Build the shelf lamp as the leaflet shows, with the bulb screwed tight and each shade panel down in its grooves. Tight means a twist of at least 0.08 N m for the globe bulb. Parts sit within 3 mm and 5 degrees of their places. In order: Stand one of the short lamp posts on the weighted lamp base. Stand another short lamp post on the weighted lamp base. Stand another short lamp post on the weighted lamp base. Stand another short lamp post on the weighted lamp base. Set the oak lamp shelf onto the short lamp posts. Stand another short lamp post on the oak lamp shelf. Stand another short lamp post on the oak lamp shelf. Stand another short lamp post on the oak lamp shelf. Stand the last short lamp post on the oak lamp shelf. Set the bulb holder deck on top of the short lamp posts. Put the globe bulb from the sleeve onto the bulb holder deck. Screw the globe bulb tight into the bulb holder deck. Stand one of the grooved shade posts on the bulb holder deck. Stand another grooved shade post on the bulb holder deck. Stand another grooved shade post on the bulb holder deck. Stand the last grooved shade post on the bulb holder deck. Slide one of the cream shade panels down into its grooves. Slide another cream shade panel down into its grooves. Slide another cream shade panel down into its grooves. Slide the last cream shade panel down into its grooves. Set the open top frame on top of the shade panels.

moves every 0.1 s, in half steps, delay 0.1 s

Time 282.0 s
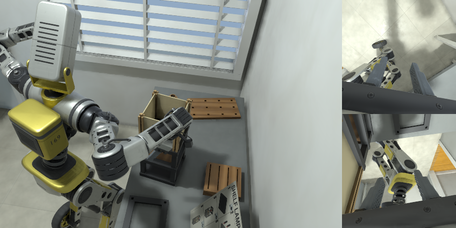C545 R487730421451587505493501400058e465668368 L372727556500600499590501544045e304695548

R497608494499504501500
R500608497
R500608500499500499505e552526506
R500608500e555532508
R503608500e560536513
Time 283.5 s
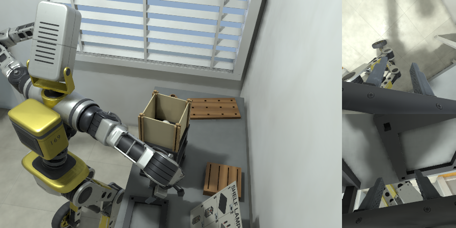C545 R487799420451587505489500401060e500690380 L372727556500600499590501544045e304695548

hold
R500512500
R499528499501498501500
R497542497
R499548499
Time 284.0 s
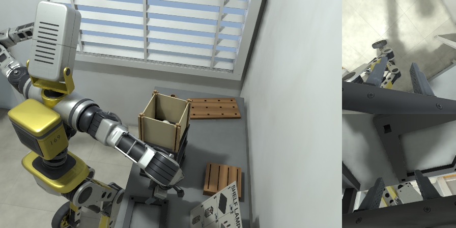C545 R487803420451587506490500401060e502694383 L372727556499600499590501544045e304695548

R500542500
R500532500
R500516500
hold
R500500500
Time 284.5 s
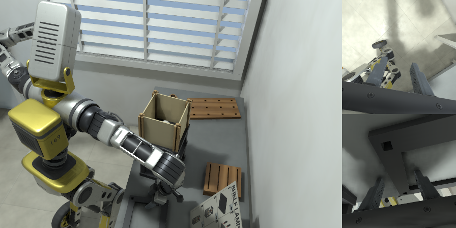C545 R487811420450587506490500401060e506698386 L372727556499600499590501544045e304695548

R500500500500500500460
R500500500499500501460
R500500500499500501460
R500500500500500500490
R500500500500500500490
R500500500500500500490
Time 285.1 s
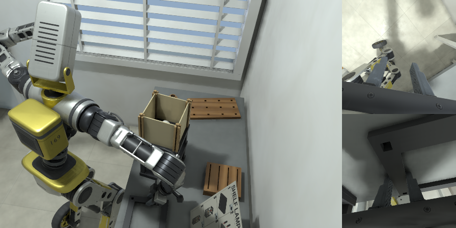C545 R487811420450586505490500401027e506699386 L372727556499600499590501544045e304695548

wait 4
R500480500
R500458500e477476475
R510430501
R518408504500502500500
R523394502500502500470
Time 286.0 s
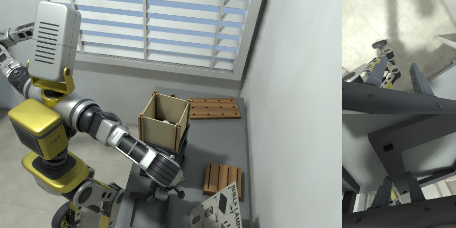C545 R489797420451587506489500401030e499690379 L372727556499600499590501544045e304695548

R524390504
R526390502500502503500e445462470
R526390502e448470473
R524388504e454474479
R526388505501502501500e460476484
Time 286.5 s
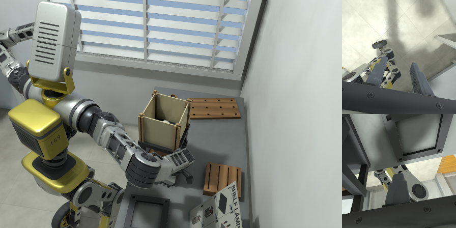C545 R495771421451587506488500401000e487681372 L372727556499600499590501544045e305695548

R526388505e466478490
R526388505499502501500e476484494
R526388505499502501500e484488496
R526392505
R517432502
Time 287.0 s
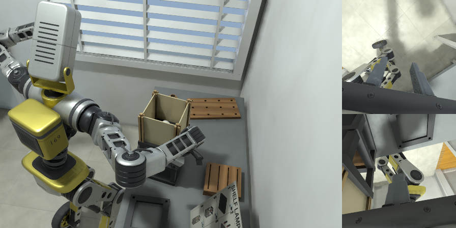C545 R502738422451587507486500401000e478675369 L372727556499600500590501544045e304695548

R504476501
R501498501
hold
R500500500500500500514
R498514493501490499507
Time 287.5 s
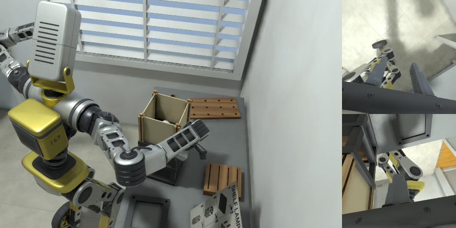C545 R503735422450587507486500401000e478675370 L372727556499600499590501544045e304695548

R500534486503476497500
R499562477506456494506
R499584469507440490521
R502596463508430488500
R503600462508428488510
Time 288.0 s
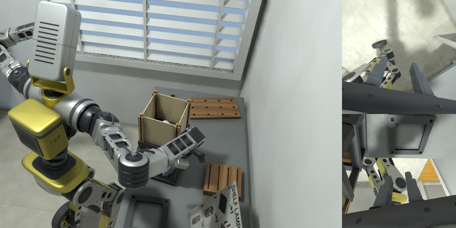C545 R503750416455589493522504403025e480677370 L372727556500600499590501544045e304695548

R503600462507428490500e517518502
R503600465508428488510
R505600466508428488500
R505598466508428488510
R505598466508428488500
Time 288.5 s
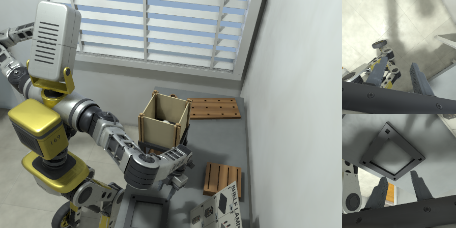C545 R504780406477594475582505443055e487682372 L372727556500600499590501544045e304695548

R506596467508430488505e526516511
R506582473507440490500
R505562483505454491500
R503536489503474494500
R501512496503490497500
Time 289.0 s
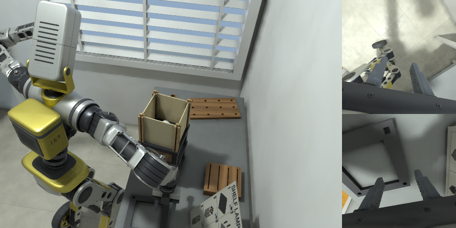C545 R505799399496596474599501488060e494686376 L372727556500600499590501544045e304695548

hold
hold
R500512500
R500528500
R501542501497502500500
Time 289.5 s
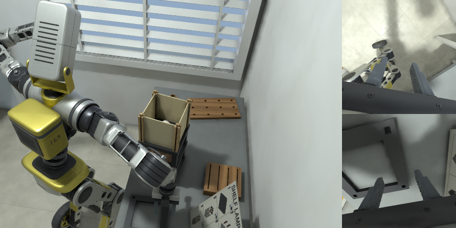C545 R505801399497597475599500489060e494686376 L372727556500600499590501544045e304695548

R501548501
R499544501500500500500
R500532500
R500516500
hold
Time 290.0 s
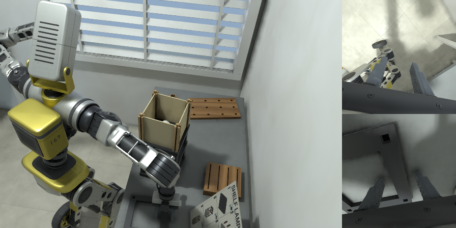C545 R505811399497597474599500488060e501694382 L372727556500600499590501544045e304695548

hold
R500500500500500500460
R500500500500500500460
R500500500500500500460
R500500500500500500473
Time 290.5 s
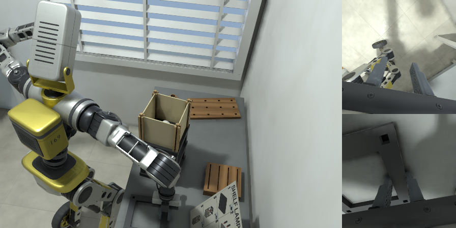C545 R505811399497597474599500488027e501694382 L372727556499600499590501544045e304695548

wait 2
R500480500
R500456500
R499428499e452456466
R500406500e437444462
R500392500e427438464
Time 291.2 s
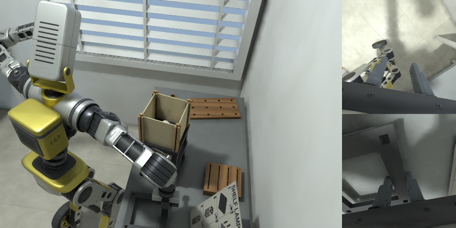C545 R505803399497597474599500488027e496688377 L372727556499600499590501544045e304695548

R500388500e424436469
R500386500e423440479
R500386500e422442487
R500386500e422450489
R500386500e423456494
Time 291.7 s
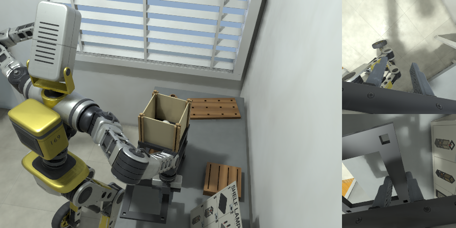C545 R505773399497597474599500488027e476672370 L372727556499600499590501544045e304695548

R500386500e428466498
R501384501e435484493
R501384501e447530475
R501386501e468556467
R502388504500506500500e495552476
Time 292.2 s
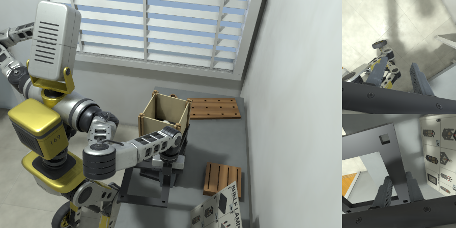C545 R505740400497597474599500488027e456671364 L372727556499600499590501544045e304695548

R503386511499514501500e514514494
R505388524499524501500
R505394538501536501500
R506406558501552501500
R509418572500566500500
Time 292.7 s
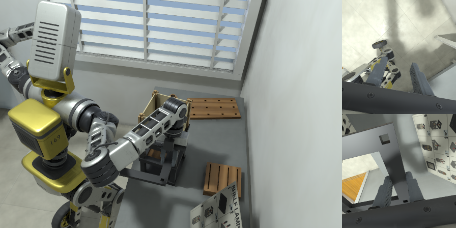C545 R506710406492597475595500467027e462665369 L372727556499600500590501544045e304695548

R511438582500572500500e547438555
R511454585501574501500e547452553
R509466586503578503500e545466548
R512470586501578501500e542474546
R512476586501578499500e543486538
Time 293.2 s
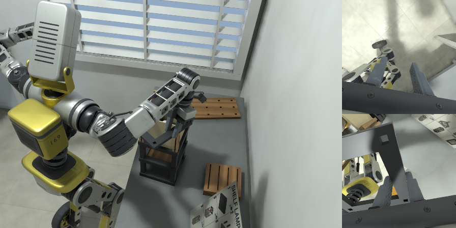C545 R508697427478596485554499416027e473652383 L372727556499600500590501544045e304695548

R512484586503578500500e545494531
R512500586503576500500e542498529
R515514586503576500500e544508523
R513522579503570500500e537510519
R512528566503560500500e529508516
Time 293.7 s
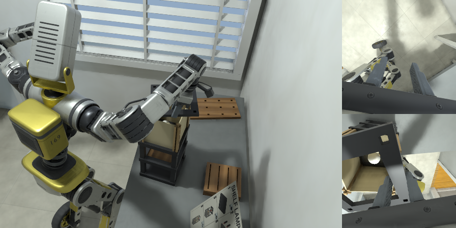C545 R510695447475597500495499400027e482651389 L372727556499600500590501544045e304695548

R508530541501536501500e523514505
R505528515e520520494
R503516503503502500500e511516491
hold
hold
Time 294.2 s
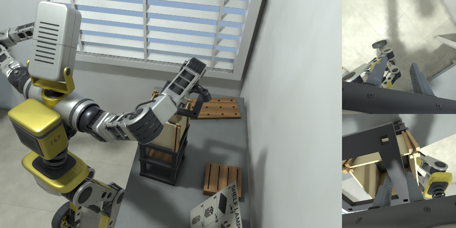C545 R512702456475597508468499405027e487654391 L372727556499600499590501544045e304695548

R484502496503500500500
R469506490
R457506484504500501500
R454504484
R453506483503502503500
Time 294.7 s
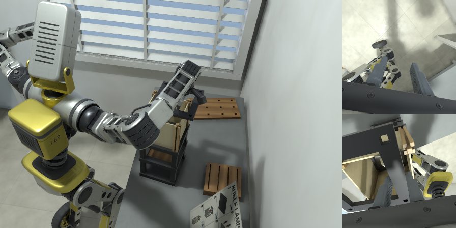C545 R505703454475596510467502405027e482656385 L372727556499600499590501544045e304695548

R456508483
R467510488e485516478
R479512494501498501500e500520483
Re504514490
R497502500
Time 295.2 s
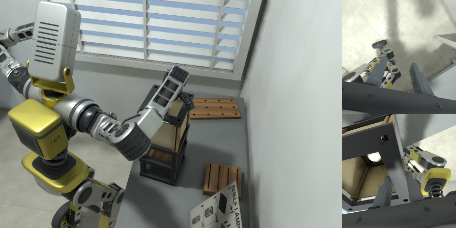C545 R496706450473596511467502406027e479660379 L372727556499600499590501544045e304695548

R500500500
hold
hold
R500504500
R500508500
R500510500
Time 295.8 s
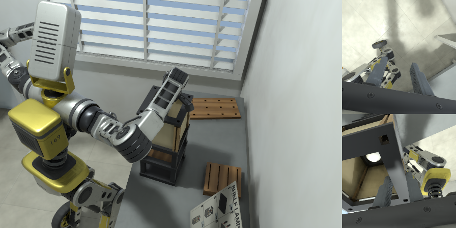C545 R496707450473596511467502406027e479660379 L372727556499600499590501544045e304695548

R500510500
R500510500
R500510500
hold
R500502500
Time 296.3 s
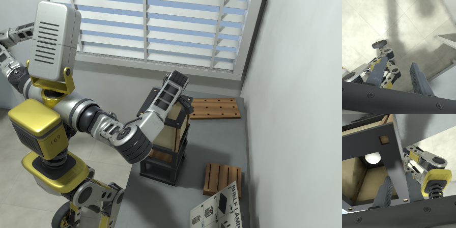C545 R496709450473596511467502406027e480661379 L372727556499600499590501544045e304695548

hold
hold
R500502500500500500523
hold
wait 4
R500476500
